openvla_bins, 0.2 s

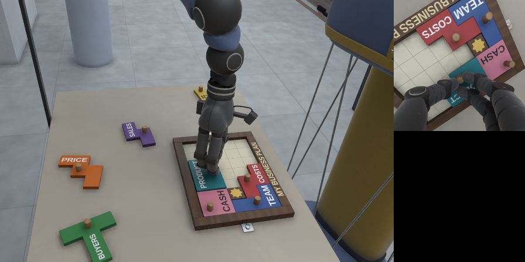R 36 76 853, -8 87 49, -40 43 -81, 0, tips 0 -13 176, 15 15 178, -15 4 175. Camera 620, 6 -79 -61

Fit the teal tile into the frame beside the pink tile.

127 130 128 128 128 128 0 128 128 128 128 128 128 128 128 128
